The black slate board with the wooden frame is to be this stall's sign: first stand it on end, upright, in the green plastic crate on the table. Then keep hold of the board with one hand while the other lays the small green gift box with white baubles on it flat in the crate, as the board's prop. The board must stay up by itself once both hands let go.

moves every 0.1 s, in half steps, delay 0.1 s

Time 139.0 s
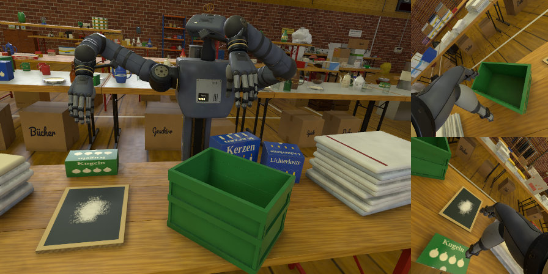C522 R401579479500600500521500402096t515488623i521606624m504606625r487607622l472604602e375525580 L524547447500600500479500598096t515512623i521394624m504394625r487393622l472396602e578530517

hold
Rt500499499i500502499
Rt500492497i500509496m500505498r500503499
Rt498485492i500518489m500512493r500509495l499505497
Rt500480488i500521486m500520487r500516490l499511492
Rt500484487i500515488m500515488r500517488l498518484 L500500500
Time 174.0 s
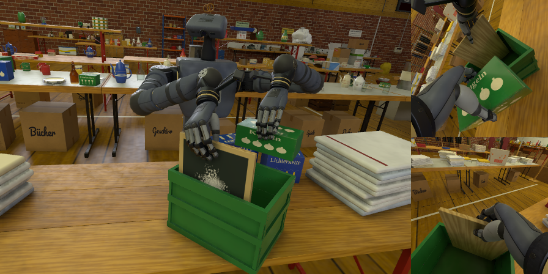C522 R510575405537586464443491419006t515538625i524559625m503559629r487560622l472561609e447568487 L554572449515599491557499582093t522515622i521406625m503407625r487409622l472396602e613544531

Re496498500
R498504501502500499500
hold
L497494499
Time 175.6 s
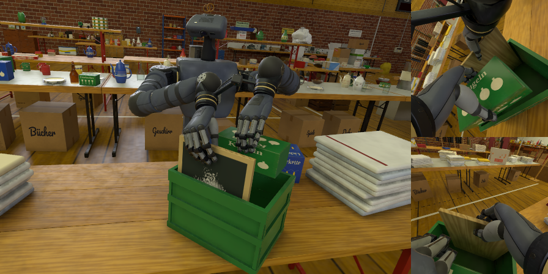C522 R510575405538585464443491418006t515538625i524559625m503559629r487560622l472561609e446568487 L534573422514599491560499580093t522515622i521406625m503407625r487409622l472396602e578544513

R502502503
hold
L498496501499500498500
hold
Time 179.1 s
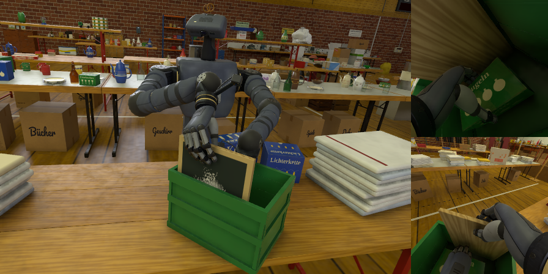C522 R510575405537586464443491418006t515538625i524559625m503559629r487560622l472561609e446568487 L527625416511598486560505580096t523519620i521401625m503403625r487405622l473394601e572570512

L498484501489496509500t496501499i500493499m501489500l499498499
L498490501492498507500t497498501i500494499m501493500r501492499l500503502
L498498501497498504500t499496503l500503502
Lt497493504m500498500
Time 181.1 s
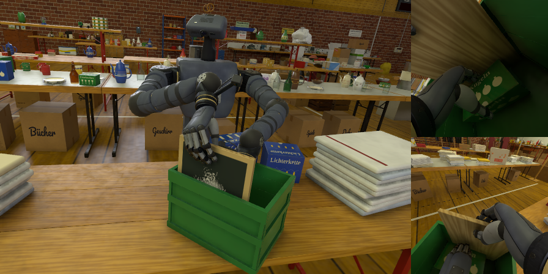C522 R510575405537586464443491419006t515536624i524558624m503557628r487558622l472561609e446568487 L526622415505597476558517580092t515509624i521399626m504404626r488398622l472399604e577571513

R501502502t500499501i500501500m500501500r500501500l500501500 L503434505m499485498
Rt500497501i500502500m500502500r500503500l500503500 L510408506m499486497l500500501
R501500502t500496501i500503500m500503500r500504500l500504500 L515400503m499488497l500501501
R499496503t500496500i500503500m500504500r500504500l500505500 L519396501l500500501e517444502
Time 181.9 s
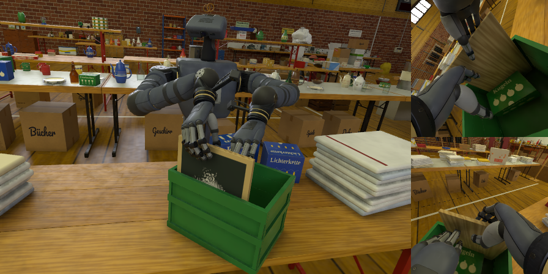C522 R508570407537586464443491419047t515516625i523581625m504576626r488575622l472580610e444566487 L532584418505597476558517580096t515509624i521402626m504390624r488396622l472399604e587552515

R478446522i498503500r500510500 L533464576m500507502e585480537
R479448523t500497500l501503499 L536480590e592490547
R480448525 L537486596e585490549
R477450533 L534488598e578492553
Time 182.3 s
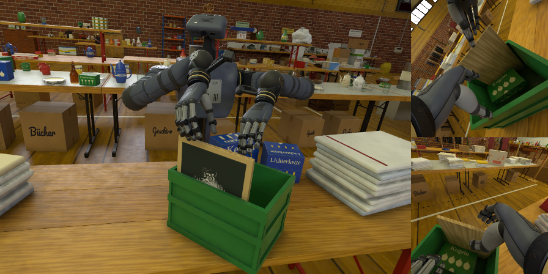C522 R503558413538586464443491418061t515509624i521585625m504584625r488584622l473586609e440561487 L540578437505597475558517580094t515509624i521402626m504397626r488396622l472399604e606549525

R475452541l500501500 L530490591e569496553
R476448548 L519492556e539494533
R478450551
R476452552 L498502501
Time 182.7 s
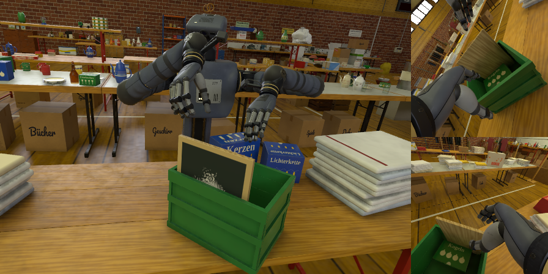C522 R498547423538585464443491419061t515509624i521584625m504585625r488584622l472587609e435557488 L545576449505597476558517580094t515509624i521402626m504397626r488396622l472399604e616548532

R476456548
R487472530
hold
hold
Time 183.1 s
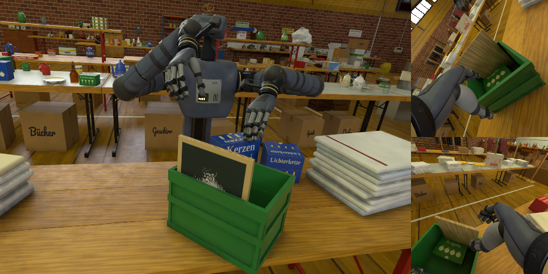C522 R494541430538585464443491419061t515509624i521584625m504585625r488584622l472587609e433554489 L544576449505597476558517580094t515509624i521402626m504397626r488396622l472399604e615548532

hold
hold
hold
hold
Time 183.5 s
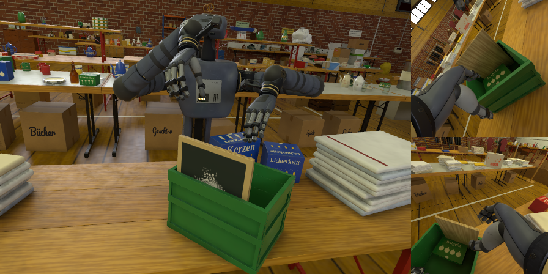C522 R495541430537586464443491418061t515509624i521584625m504585625r488584622l472587609e433554489 L544576449505597476558516580094t515509624i521402626m504397626r488396622l472399604e615548532

hold
R500500500
hold
hold
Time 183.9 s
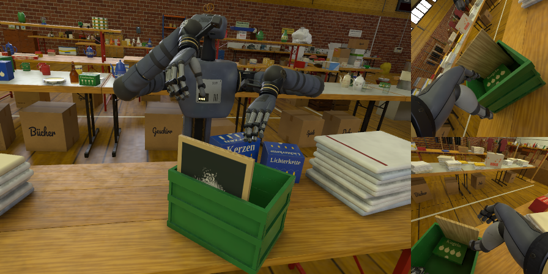C522 R495541430537586464443491418061t515509624i521584625m504585625r488584622l472587609e433554489 L544576449505597476558516580094t515509624i521402626m504397626r488396622l472399604e615548532

hold
hold
hold
hold
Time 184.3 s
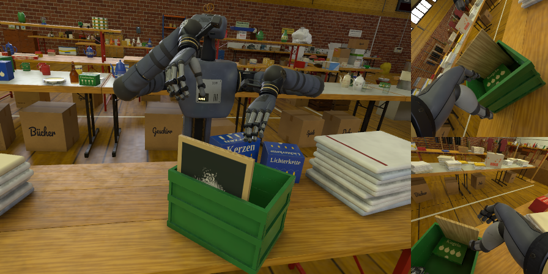C522 R495541430537586464443491418061t515509624i521584625m504585625r488584622l472587609e433554489 L544576449505597476558516580094t515509624i521401626m504397626r488396622l472399604e615548532

done
